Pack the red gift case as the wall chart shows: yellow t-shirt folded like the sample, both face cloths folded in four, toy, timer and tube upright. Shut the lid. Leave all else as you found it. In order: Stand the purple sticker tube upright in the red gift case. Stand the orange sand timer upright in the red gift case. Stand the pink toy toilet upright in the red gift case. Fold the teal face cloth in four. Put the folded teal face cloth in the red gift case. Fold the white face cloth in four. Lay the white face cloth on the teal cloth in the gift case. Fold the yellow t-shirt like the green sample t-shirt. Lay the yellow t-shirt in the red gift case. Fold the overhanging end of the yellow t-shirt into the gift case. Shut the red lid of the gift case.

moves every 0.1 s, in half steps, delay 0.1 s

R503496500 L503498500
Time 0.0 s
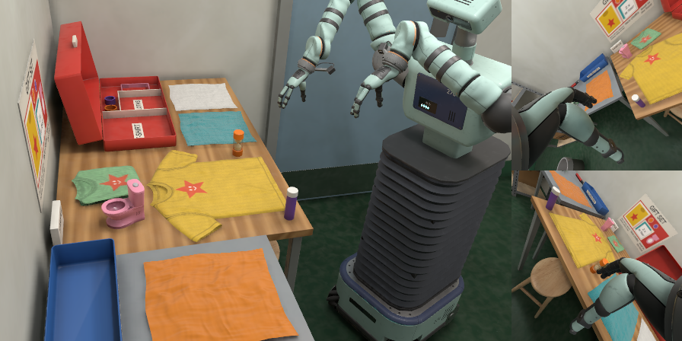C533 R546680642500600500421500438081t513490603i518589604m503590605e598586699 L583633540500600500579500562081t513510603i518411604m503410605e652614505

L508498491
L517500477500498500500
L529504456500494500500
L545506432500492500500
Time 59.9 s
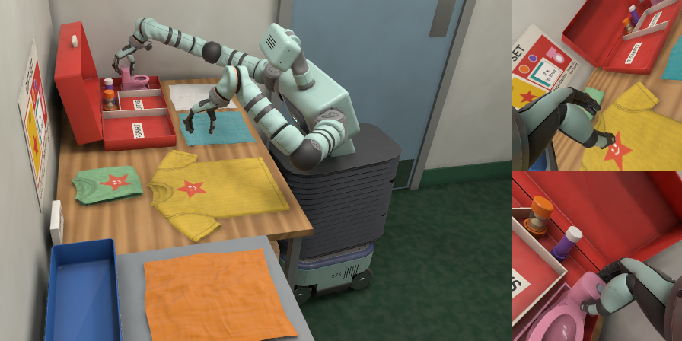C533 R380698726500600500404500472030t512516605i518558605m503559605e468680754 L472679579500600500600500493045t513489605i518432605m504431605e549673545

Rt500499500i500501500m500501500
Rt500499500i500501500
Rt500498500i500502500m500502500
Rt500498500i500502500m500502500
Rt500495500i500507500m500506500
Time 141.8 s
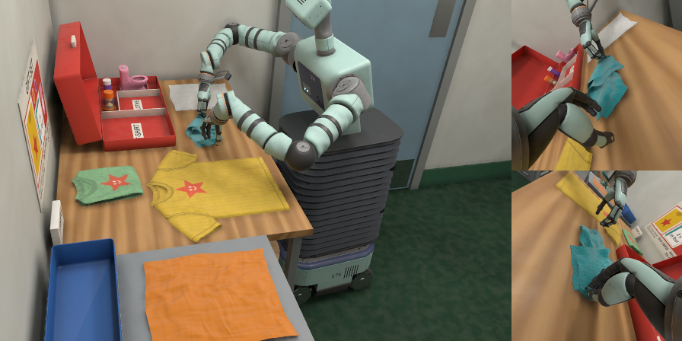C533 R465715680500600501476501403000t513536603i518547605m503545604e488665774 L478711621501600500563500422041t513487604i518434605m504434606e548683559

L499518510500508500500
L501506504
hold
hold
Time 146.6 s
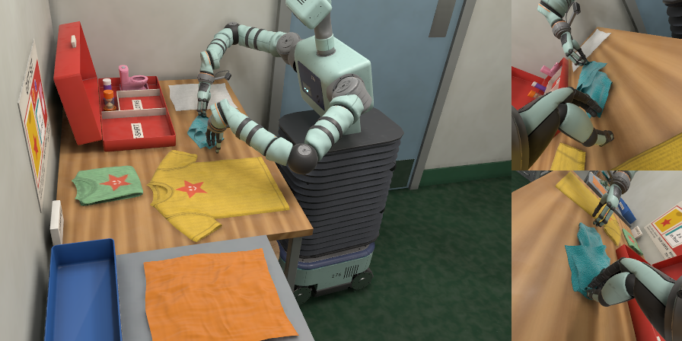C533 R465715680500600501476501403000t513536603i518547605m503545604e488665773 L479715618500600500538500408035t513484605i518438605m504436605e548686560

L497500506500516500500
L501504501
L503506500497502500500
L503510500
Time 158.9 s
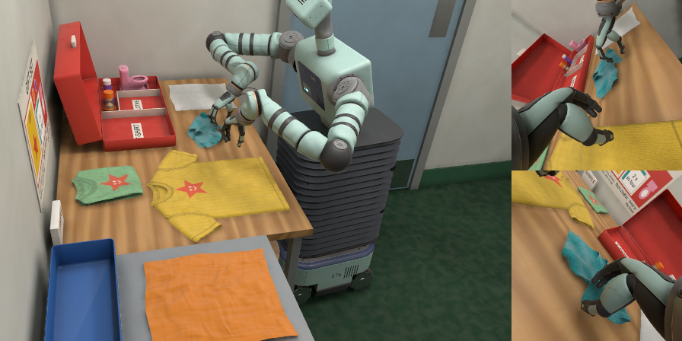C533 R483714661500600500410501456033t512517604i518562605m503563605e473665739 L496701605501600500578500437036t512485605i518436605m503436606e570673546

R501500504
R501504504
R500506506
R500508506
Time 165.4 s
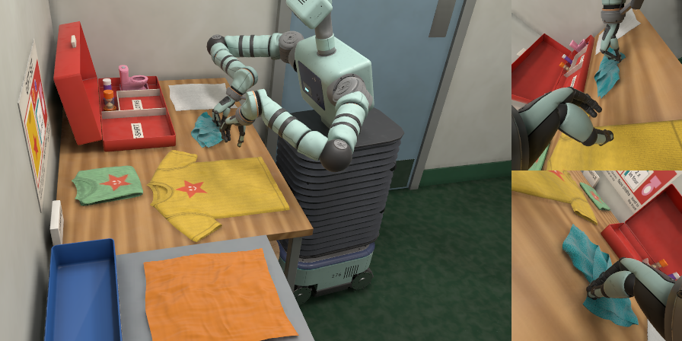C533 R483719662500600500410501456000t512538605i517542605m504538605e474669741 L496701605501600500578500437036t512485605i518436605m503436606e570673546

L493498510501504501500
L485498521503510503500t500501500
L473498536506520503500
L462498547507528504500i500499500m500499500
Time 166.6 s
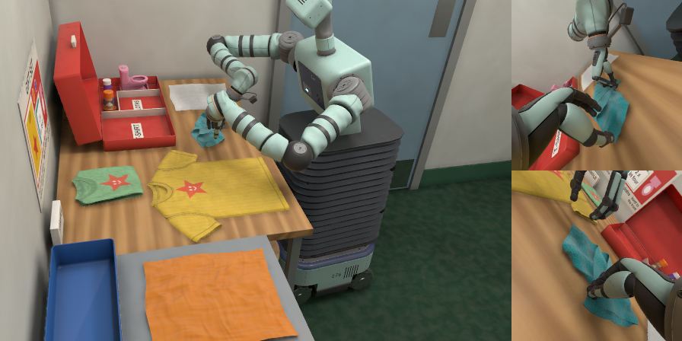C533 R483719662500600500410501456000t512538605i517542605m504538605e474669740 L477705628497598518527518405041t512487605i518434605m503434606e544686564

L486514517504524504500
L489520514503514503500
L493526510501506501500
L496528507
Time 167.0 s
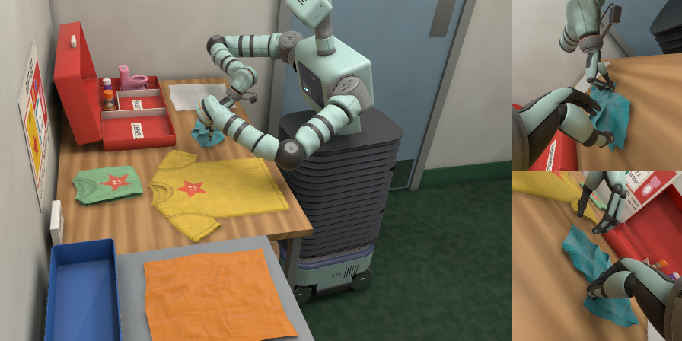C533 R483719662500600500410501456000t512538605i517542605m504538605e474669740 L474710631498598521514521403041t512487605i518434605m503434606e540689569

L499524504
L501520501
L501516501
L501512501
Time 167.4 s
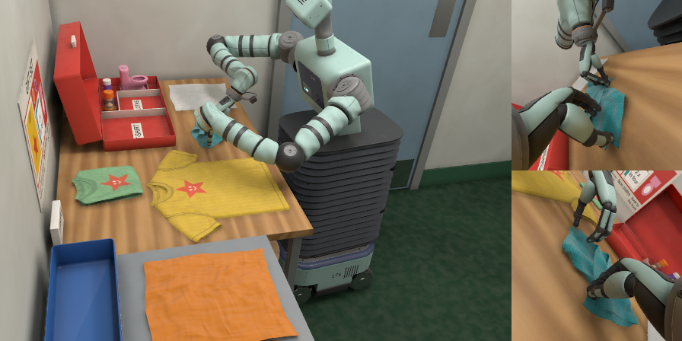C533 R483719662500600500410501456000t512538605i517542605m504538605e474669741 L474716631497598521514521403041t512487605i518434605m503434606e541692570

L500508500
L501506499
L503504500
hold
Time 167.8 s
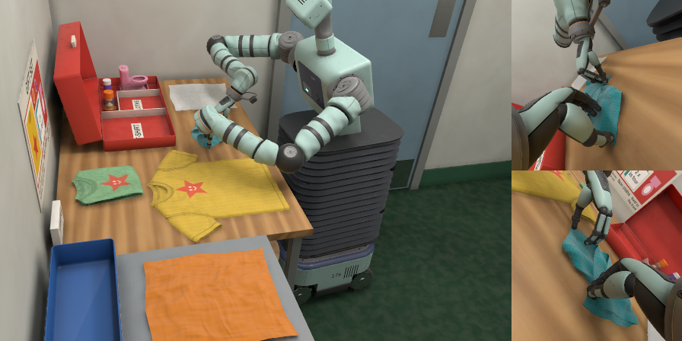C533 R483719662500600500410500456000t512538605i517542605m504538605e474669741 L474717631497598521514521403040t512487605i518434605m503434606e541693571

hold
L503502497t501502500
L506502491
L511500483t502503500
L514500477t502504500
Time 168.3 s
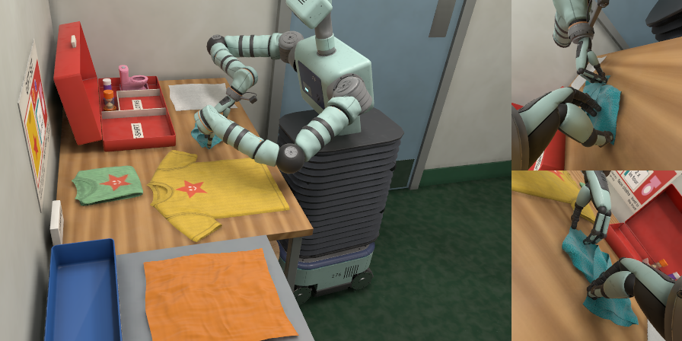C533 R483719662500600500410501456000t512538605i517542605m504538605e474669741 L475717630497598520514521403039t512485604i518434605m503434606e542693569

L515500476
L515500479t502505500
L511500483t501505500
L510500487t501505500
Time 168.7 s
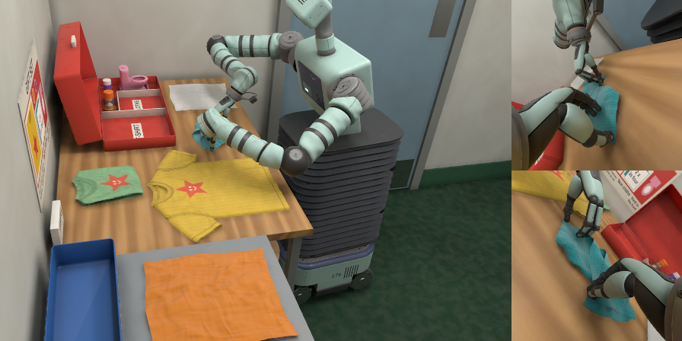C533 R483719662500600500410501456000t512538605i517542605m504538605e474669741 L477717625497598521514521403040t513486604i518434605m503434606e545693566

L508500491493500499500
L504500496489500497500t501505500
L501502499486500497500
L503502500484500499500t500504501
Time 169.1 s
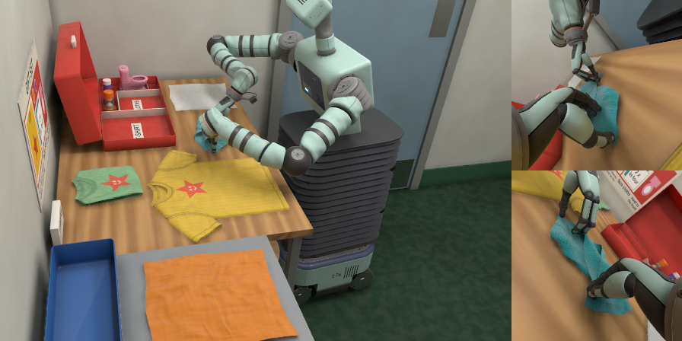C533 R483719662500600500410501456000t512538605i517542605m504538605e474669741 L478718624499599515514515402042t514488604i518434605m503434606e545691566

L504502501484500499500
L504504501486500497500t499503501
L503502500490500499500t499502500
L503502500494500500500m500499500
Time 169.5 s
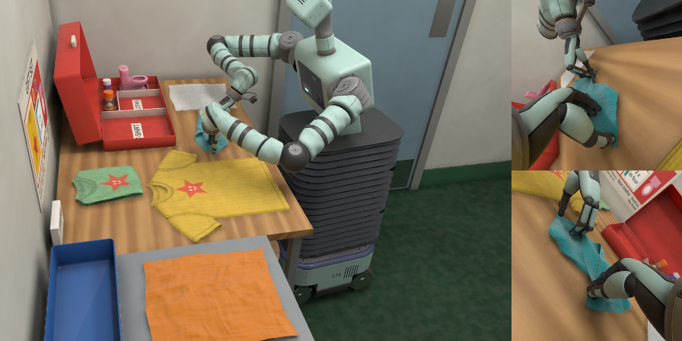C533 R483719662500600500410500456000t512538605i517542605m504538605e474669740 L479718623500600503514503401043t513489605i518434605m503434605e543688566

hold
hold
Lt500498500i500501500m500501500
L501502501499500499500t500492499i500505499m500502499
Lt501487499i500508499m500504500
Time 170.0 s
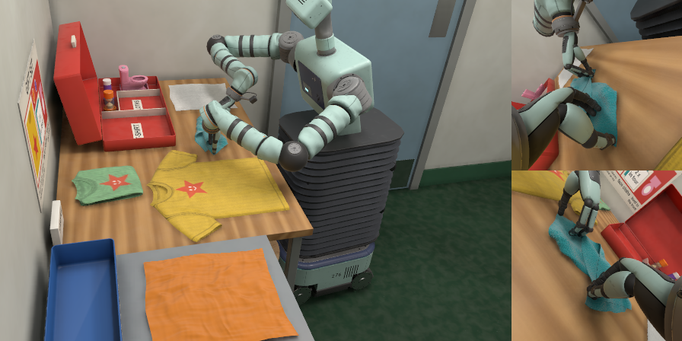C533 R483719662500600500410501456000t512538605i517542605m504538605e474669741 L479718623500600502515502401044t513490605i518434605m503434605e543688566

L503502500496500499500t501486498i500509499m500505500
L501502499t501492499
L501502499496500499500t500498500m500504500
Li500502500
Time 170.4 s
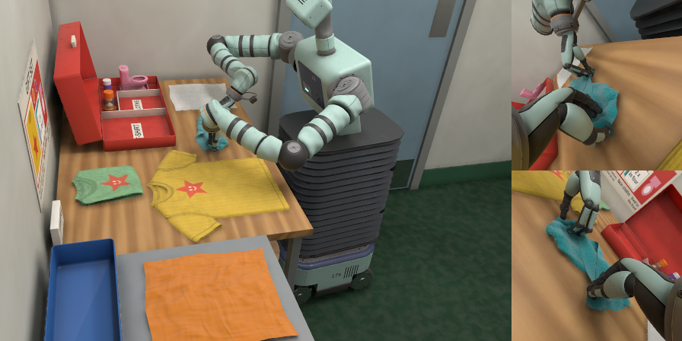C533 R483719662500600500410500456000t512538605i517542605m504538605e474669741 L479719624500600501515500401025t514477603i518441605m503438604e542687566

L501504499497500500500t499503501
Lm500502501
hold
hold
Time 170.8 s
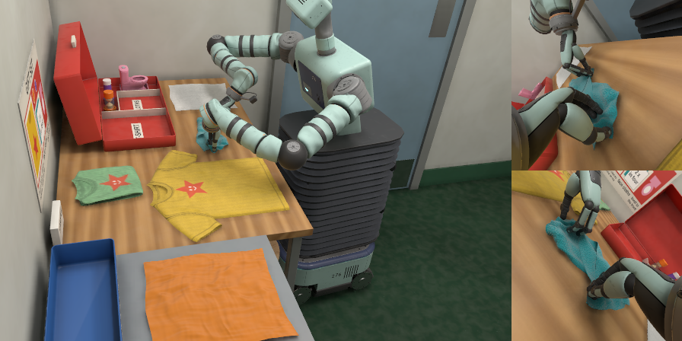C533 R483719662500600500410500456000t512538605i517542605m504538605e474669741 L479718624500600499515499401026t513480604i518442605m503440604e542687566

L501504499t500502500i500499501
Lt500503501i500497501m500499501
Lt500505501i500494501m500497501
Lt500505500i500494500m500496501
Li500493500m500495501
Li500494500
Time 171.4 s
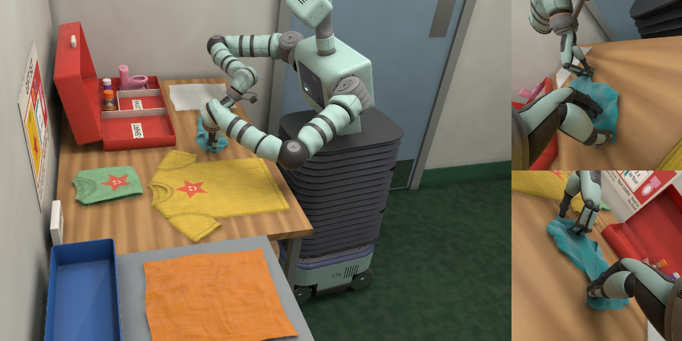C533 R483719662500600500410500456000t512538605i517542605m504538605e474669741 L479718623500600499515499401034t513485605i518439605m503438604e542687566

Li500494500m500495501
hold
Lt500496500i500500501m500499501
Lt501491499i500505500m500501501
Lt501486498i500508499m500503500
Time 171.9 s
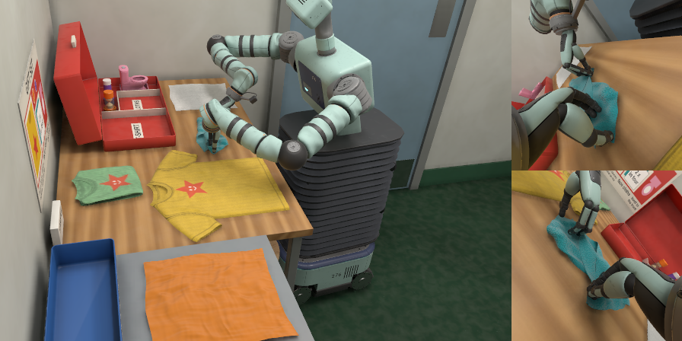C533 R483719662500600500410500456000t512538605i517542605m504538605e474669741 L479718623500600499515499401032t513483604i518437605m503438604e542687566

Lt501487498i500509499m500504500
Lt500490498i500508499m500504500
Lt500493498i500507499m500504500
Lt500495499i500506499m500504500
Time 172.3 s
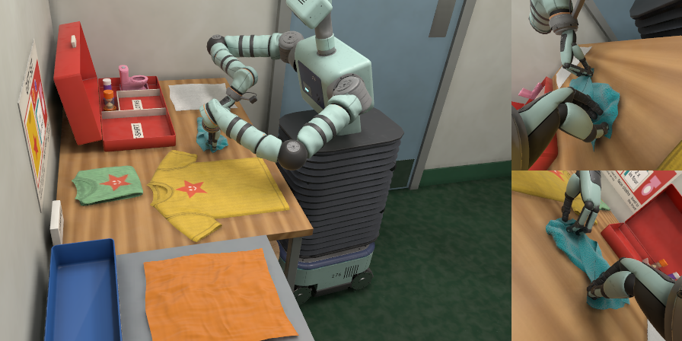C533 R483719662500600500410500456000t512538605i517542605m504538605e474669741 L479719624500600499515499401013t514469602i518446604m503443604e542687566

Lm500504500
Lt500497499i499504499
Lt500497499i499504499m500503500
hold
Lt500498500m500502501
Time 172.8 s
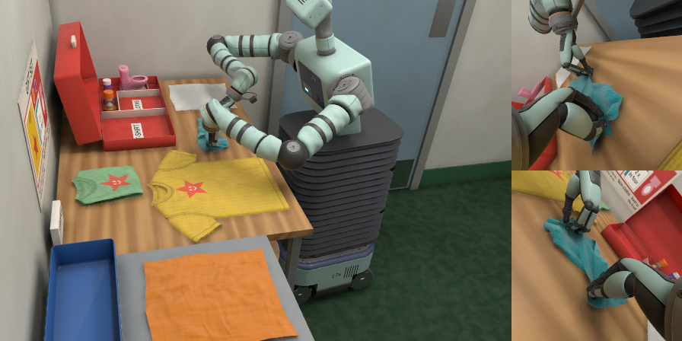C533 R483719662500600500410500456000t512538605i517542605m504538605e474669741 L479719624500600499515499401004t514465601i517451603m503447603e542687566

Lt500498500i500503500m500502501
Lt500498500
Lt500497499m500502500
Li500504499m500503500
Lt500496499
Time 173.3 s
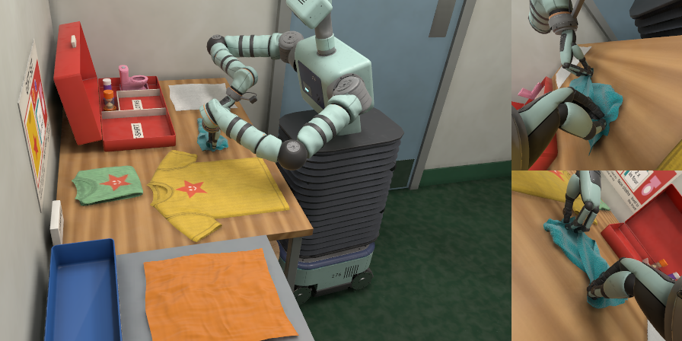C533 R483719662500600500410500456000t512538605i517542605m504538605e474669741 L479719624500600499515499401001t513465601i517452604m503450603e542687566

hold
Li500504499
Li500505499m500502500
Lt501496499
L501502499t501495499
Li500505498m500502500
Lt500494498m500503500
Li500506498
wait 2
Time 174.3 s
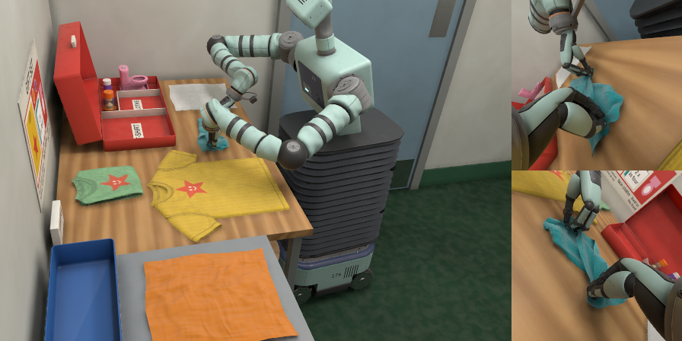C533 R483719662500600500410500456000t512538605i517542605m504538605e474669741 L479719624500600499515499401000t514465602i518452604m503451604e542687566

Lt500494498
hold
L501502499
L501500499t500493498
L501496499i499507498
L501490499m500503499
L501484499
L503480500500498500500t501492497i500508497m501504499
L504476501500494500500
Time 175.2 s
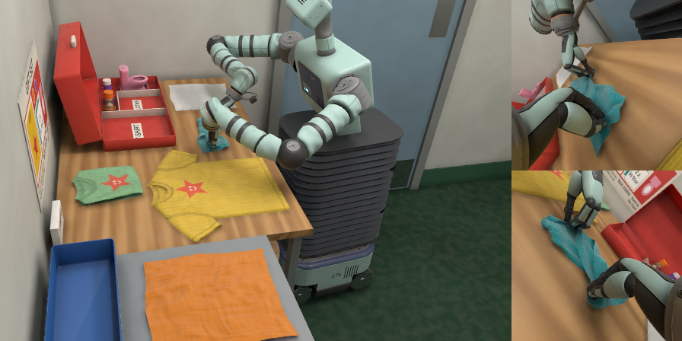C533 R483719662500600500410501456000t512538605i517542605m504538605e474669741 L479717623500600499515499401000t513464603i517452605m503452604e542686566

L504474501500490500500
L506470503500490500500
L509466503503490500500
L509464503503490500500
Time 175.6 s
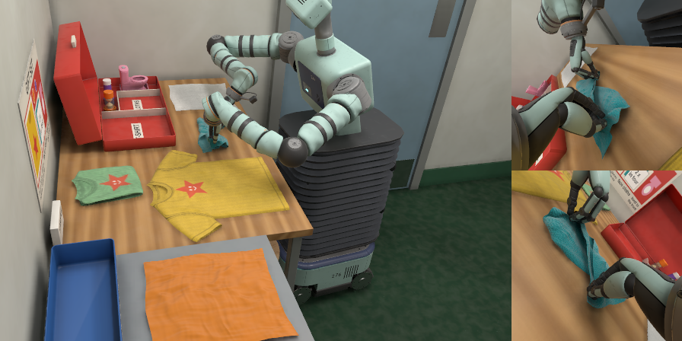C533 R483719662500600500410501456000t512538605i517542605m504538605e474669741 L480711624500600499522499402000t514465603i518452605m504453605e543682563

L509466503500492500500
L507474501500494500500
L504482501503496500500
hold
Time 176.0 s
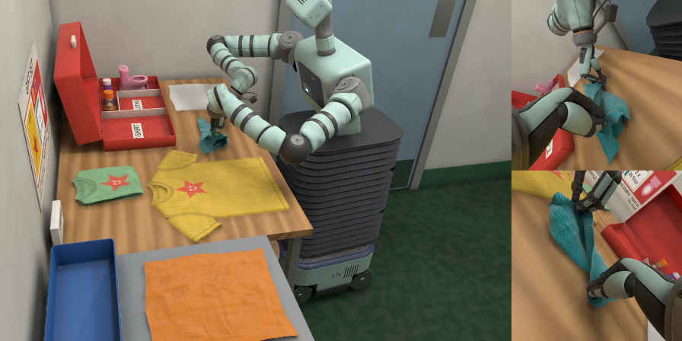C533 R483719662500600500410500456000t512538605i517542605m504538605e474669741 L481705624500600499527499404000t514465603i518452605m504453605e543679562

L503496500
hold
hold
L503492503499498501500e496504504
R503500503 L506484503
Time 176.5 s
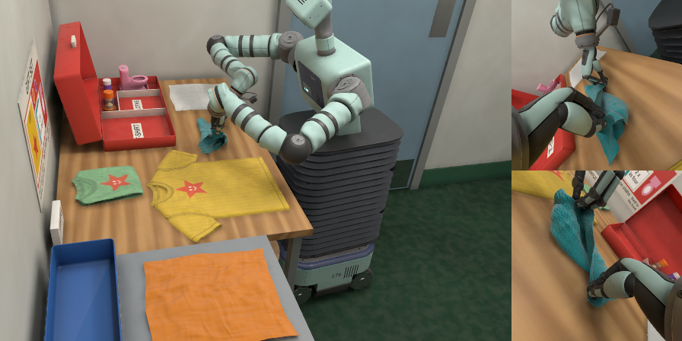C533 R483719662500600500410500456000t512539605i517542605m504538605e474669741 L481704624500600501528500404000t514465603i518452605m504453605e543679562

R503500506 L511474506500496500500
R504500507 L514468508500494500500
R507500510 L516468510500494500500
R507500510 L518472510500492500500
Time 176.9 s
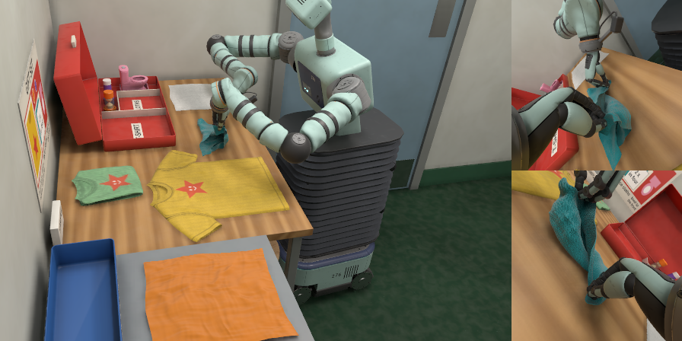C533 R483719663500600500410500456000t512539605i517542605m504538605e474669742 L484699625500600500531500405000t514465603i518452605m504452605e544676560

R507500507 L520478508500492500500
R507500507500498500500 L521486507501492499500
R507500510500496500500 L524494507501490499500
R507500510500496500500 L528500506500490500500
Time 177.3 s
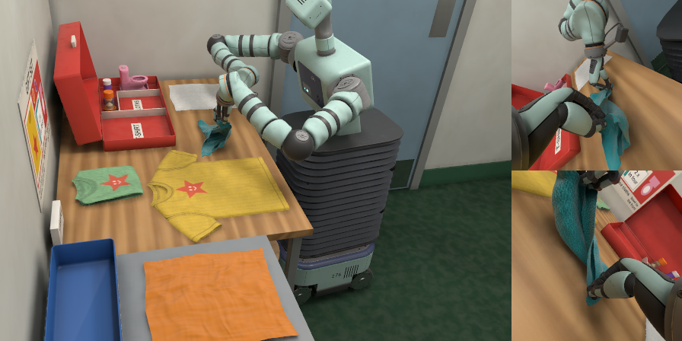C533 R484719664500600500411500455000t512539605i517542605m504538605e474669743 L488695627500600501537500407000t514465603i518452605m504451605e546674558

R506500508500496500500 L531506503500488500500
R506500508501494499500 L534510500499488499500
R507500510501494499500 L533512498500488500500
R507500510500494500500 L533514496500488500500
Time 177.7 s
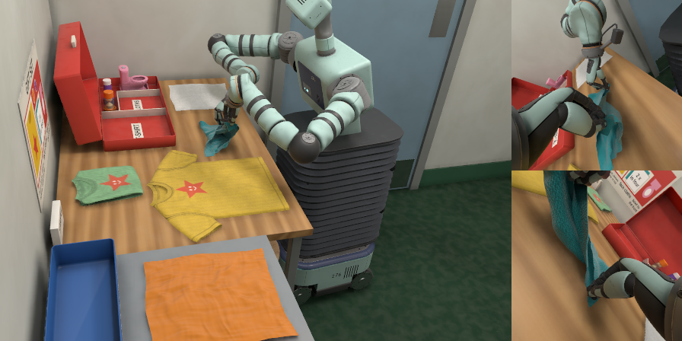C533 R485719665501600500412501452000t512539605i517542605m504538605e475669745 L494697628500600500544500410000t514465603i518452605m504451605e550674555

R506500508500494500500 L530514496500488500500
R506500508500494500500 L527514496500488500500
R507500510500494500500 L524516496500490500500
R507500510 L523518494500492500500
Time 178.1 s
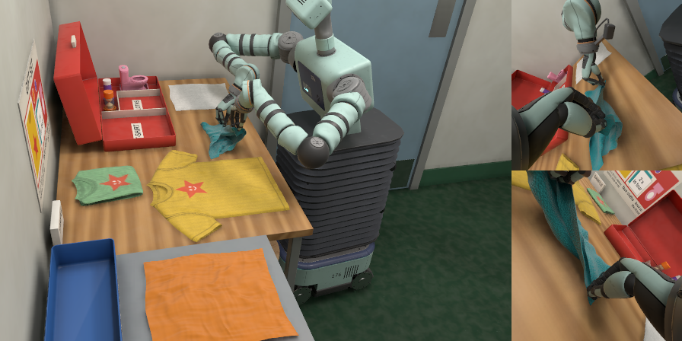C533 R486719667501600500415500447000t512539605i517542605m504538605e476669749 L501701626500600500554500416000t513465603i518452605m504451605e557676551

R506500508500496500500 L520520494500492500500
R507500507500494500500 L517520491499494499500
R506500506 L513516496499496499500
R503500506500498500500 L508510497500496500500
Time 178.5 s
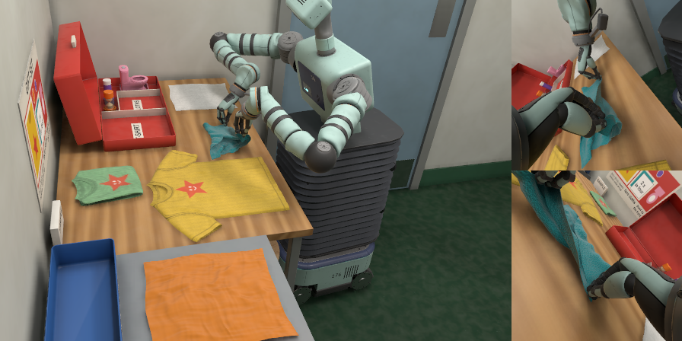C533 R487719669501600500417500444000t512539605i517543606m504538605e476669750 L504706625500600500558500418001t513465603i518452605m504451606e562678550

hold
hold
hold
R501496501503498500500t502514494i499491496m500497498
R501488501501496501500t502508497i500494498m500499499
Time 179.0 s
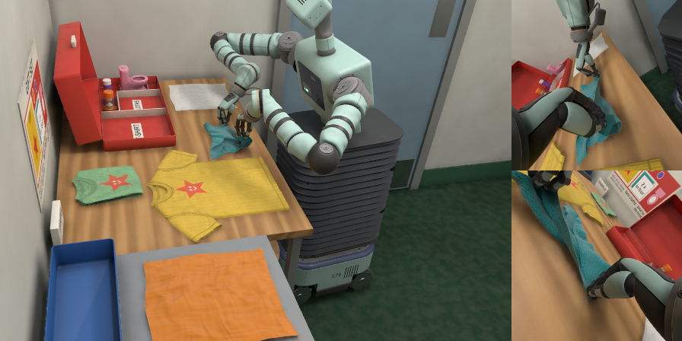C533 R487719669501600500417500444000t512539605i517543606m504538605e476668751 L505708625500600500559500419001t513465603i518452605m504451606e562679550

R503480500500492500500t501496500i501504501m499508501
R501474499500488500500t501497500i501499500m500504501
R500480497500480500500t500492500i500504500m500508501
R501490499500472500500t500498500i500501500m500502501
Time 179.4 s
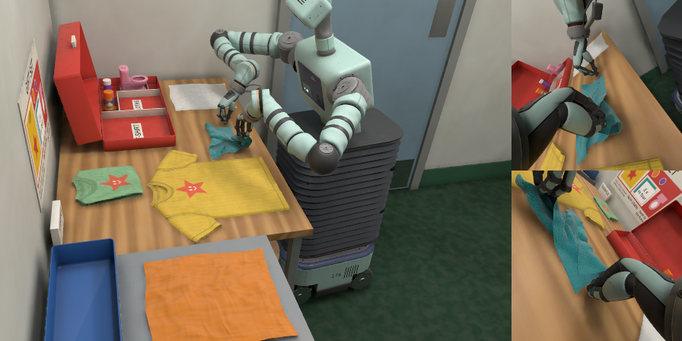C533 R487715669500600500422501437000t512536605i518544606m504542605e477666753 L505707624500600500559500419000t513465603i518452605m504453605e562679549

R501496499500468500500t501494500i500505499m500506500 L501498501
R500496497500464500500t501499500i500504501m500501500
R501496496499462499500t500494500i500507500m500506500
R503498494499464499500t500499500i500502499m500501500
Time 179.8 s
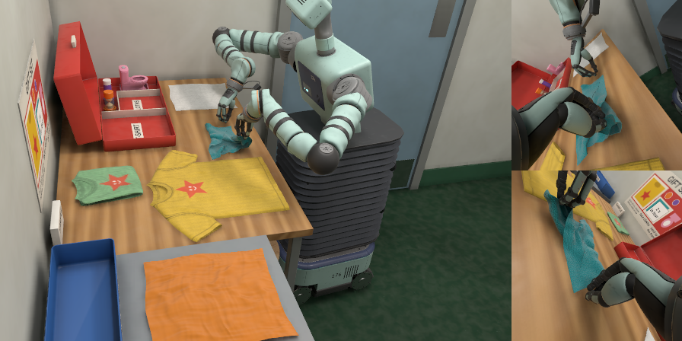C533 R487714668500600501438501422003t513532605i518546606m504547606e479665757 L505708624500600500559500419000t513465603i518452605m504453605e562679549

R503496494499464501500t500494500i500505499m500506500
R503496494500462500500t500499500i500501500m500501500
R504498493500462500500t500494500i500506500m500506500
R504498493500464500500t500498500i500501500m500501500
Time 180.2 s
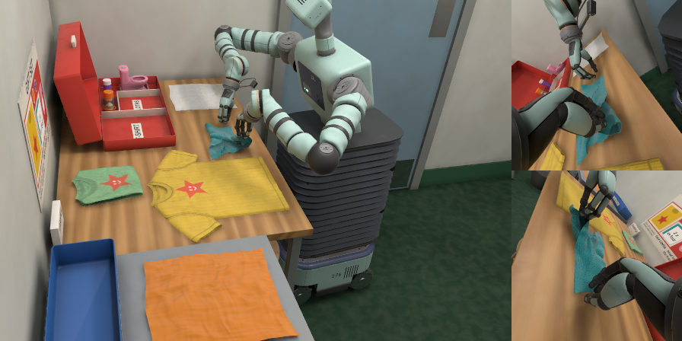C533 R487714667501600501466501406011t513528605i518551606m504551606e480664761 L505708624500600500559500419000t513465603i518452605m504453605e562679550

R504498493500464500500t500493500i500507500m500506500
R504498493500462500500t500499500i500501500m500501500
R506498491500462500500t500494500i500506500m500506500
R504496490500464500500t500499500i500501500m500501500
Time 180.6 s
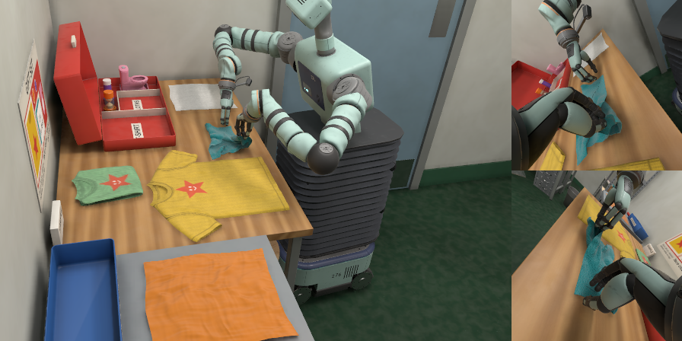C533 R488714665500600501494501400020t512523605i518556606m503556606e480664760 L505708624500600500559500419000t513465603i518452605m504453605e562679550

R504496490500464500500t500494500i500506500m500506500e491498483
R504498490499466501500t500499500i500501500m500501500e491500483
R504496493499476501500t500494500i500506500m500506500
R504496496500484500500t500494500i500506500m500506500
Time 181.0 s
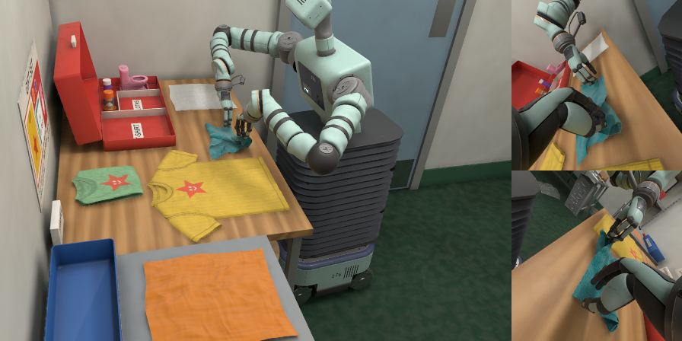C533 R489714662500600500520500402028t512519605i518560606m503560606e478664757 L505708624500600500559500419000t513465603i518452605m504453605e562679549

hold
R503498500500498500500
hold
hold
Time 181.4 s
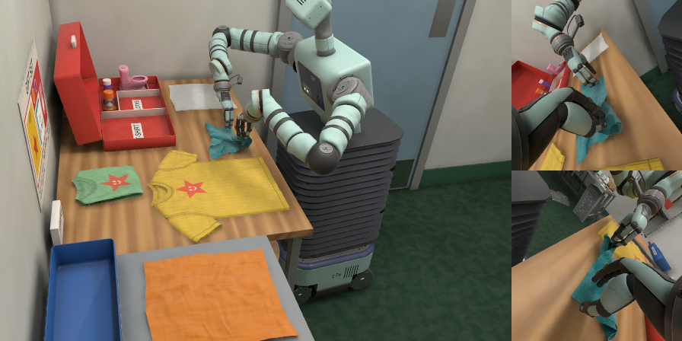C533 R489714662500600500525500403040t512514605i518566606m503566606e478664757 L505708624500600500559500419000t513465603i518452605m504453605e562679549

R504498496t501499500
R508500491i500501500m500501500
R511502483t500498500
R514502477
R511504483t500498500i500501500m500501500
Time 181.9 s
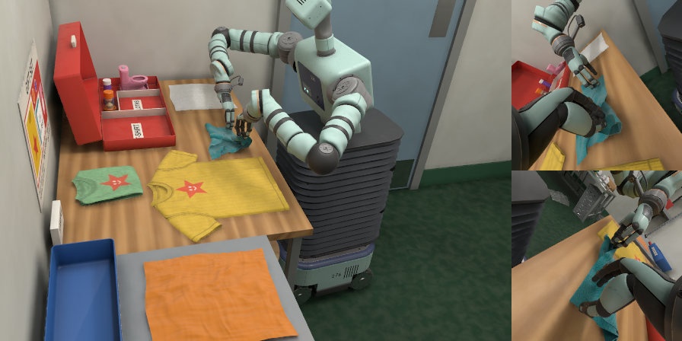C533 R490715659500600500525500403041t513512605i518566606m503566606e477665753 L505708624500600500559500419000t513465603i518452605m504453605e562679549

R507504493
R503506497
R503508500
R503508500
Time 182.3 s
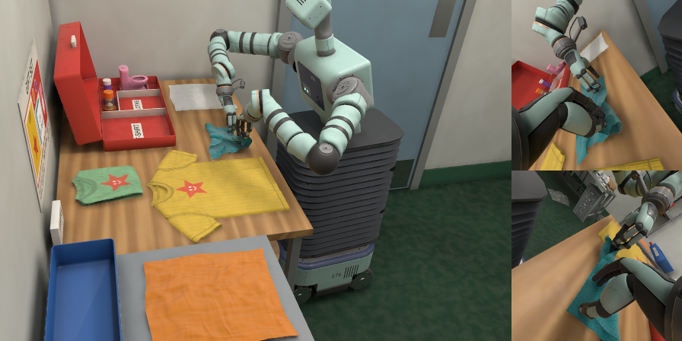C533 R491717657500600500525500403043t513511605i518567606m503567606e476667751 L505708624500600500559500419000t513465603i518452605m504453605e562679549

R503508500
R501506501
R501502501
hold
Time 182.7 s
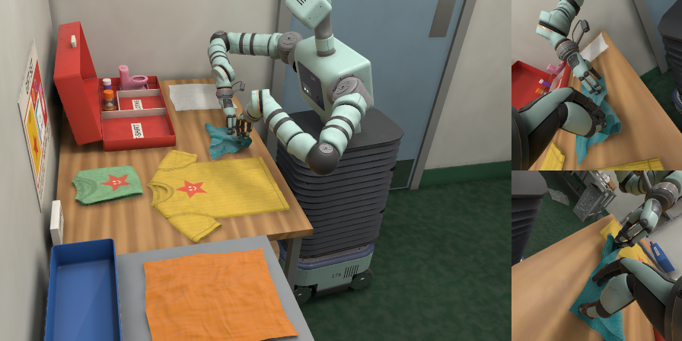C533 R491719657500600500525500403044t513511605i518567606m503567606e476668751 L505707624500600500559500419000t513465603i518452605m504453605e562679549

hold
R501502501500500500500t500504499i500498499m500498499
Rt500509499i500494499m500497499
Rt501514498i499491499m500495499
R501500501t501514498i499491499m500495499
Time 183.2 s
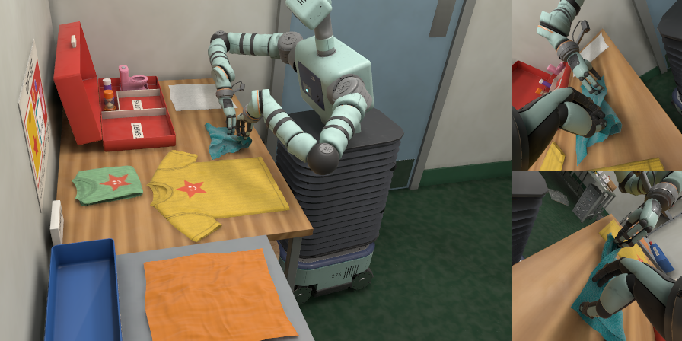C533 R491719657500600500525500403034t513517604i518563605m503565605e476668752 L505708624500600500559500419000t513465603i518452605m504453605e562679549

Rt501512498i500492499m500495500
Ri500493499m500495500
Rt500505499i500493499m500495500
hold
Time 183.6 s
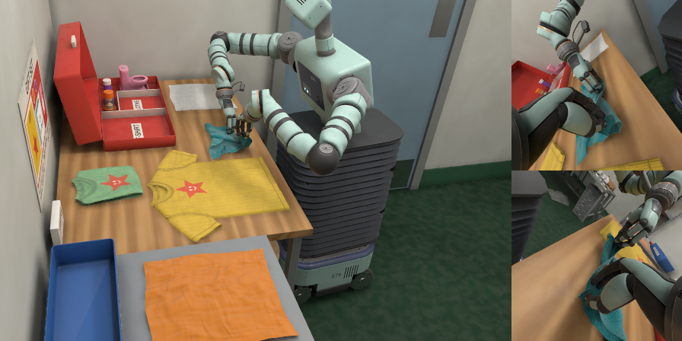C533 R491719657500600500525500403016t514529602i517556604m503559604e476668752 L505708624500600500559500419000t513465603i518452605m504452605e562679549

Rt500504499i500494499m500496499
Rt500503500m500496500
Rt500504500i500496500
Rt500504500i500497500m500496500
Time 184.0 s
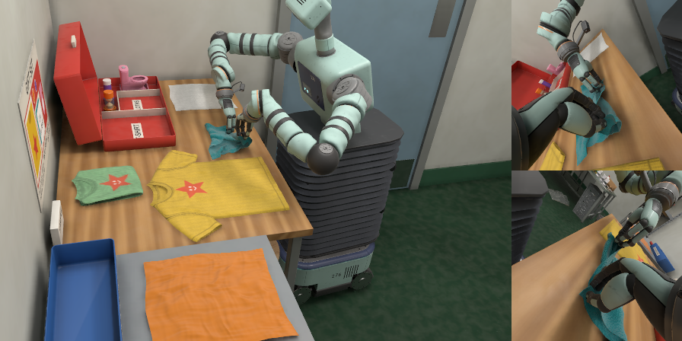C533 R491719657500600500525500403008t514532602i517550603m503555604e476668752 L505708624500600500559500419000t513465603i518452605m504452605e562679549

Rt500504499i500497499m500496499
Rt500504499i500496499m500495499
hold
Rt500503499
Rt500504499i500496499m500497500
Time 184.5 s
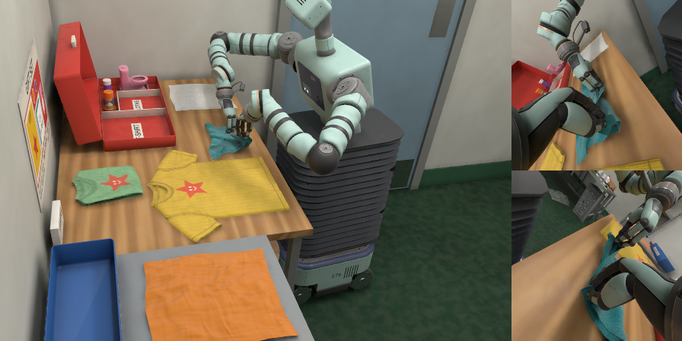C533 R491719657500600500525500403002t514535602i518548604m503551604e476668752 L505708624500600500559500419000t513465603i518452605m504452605e562679549

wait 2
Rt500505499i500495499m500497499
hold
Rm500496499
Rt500506498i499494498
Rm500496499
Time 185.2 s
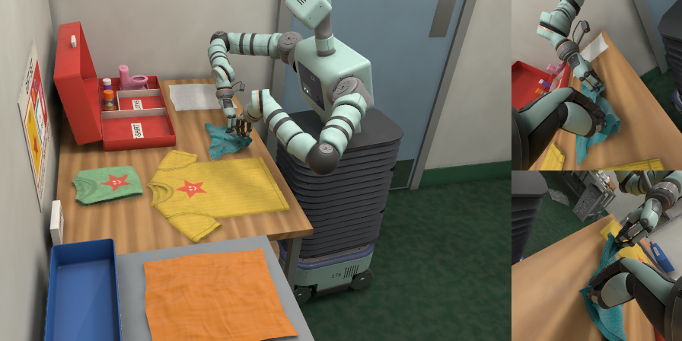C533 R491719657500600500525500403001t514535602i518548604m503550604e476668752 L505708624500600500559500419000t513465603i518452605m504452605e562679549

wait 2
R501496501
R501492501 L501496501500502500500
R501486501m501496499 L500496500500504500500
R501480501t501507498 L499494501500504500500
